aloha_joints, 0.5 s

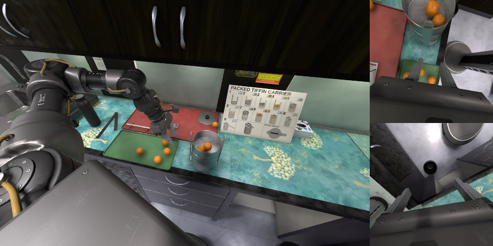R joints -5 132 -6 120 -57 30 128, 355 -523 327, 0 0 -100, 0 100 0, 110. L joints 101 69 -105 128 -58 6 -101, 422 306 184, 13 -41 -90, -95 -33 2, 42. Torso joints 801. Base. Head 33 44. Camera 119 45 661, 61 39 -69, 54 -84 0
[1.757, 1.199, -1.837, 2.238, -1.021, 0.101, -1.755, 0.38, -0.083, 2.305, -0.100, 2.087, -1.002, 0.527, 2.238, 1.00, 0.801, 0.000, 0.000, 0.000, 0.570, 0.768]

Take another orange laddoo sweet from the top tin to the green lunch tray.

[1.922, 0.668, -1.826, 2.113, -1.245, 0.166, -1.231, 0.38, -0.080, 2.310, -0.098, 2.082, -1.005, 0.538, 2.235, 1.00, 0.798, 0.000, 0.000, 0.000, 0.570, 0.768]
